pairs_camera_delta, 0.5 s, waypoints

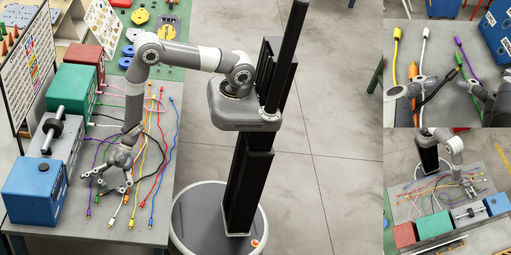R -351 264 1838, -36 93 5, -93 -36 6, 34, tips 0 -31 158, 30 125 157, 0 27 160, -30 123 159. Base. Camera 1490, 9 -73 -67

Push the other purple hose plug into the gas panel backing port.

position x=+11 y=-24 z=+5 rotation rx=+0.0 ry=-0.1 rz=+0.0 grip=-2 thumb thumb_x=+0 thumb_y=+2 thumb_z=+0 index index_x=+0 index_y=-1 index_z=+0 middle middle_x=+0 middle_y=+0 middle_z=+0 ring ring_x=+0 ring_y=+2 ring_z=-2 | base forward=+0 left=+0 turn_left=+0.0
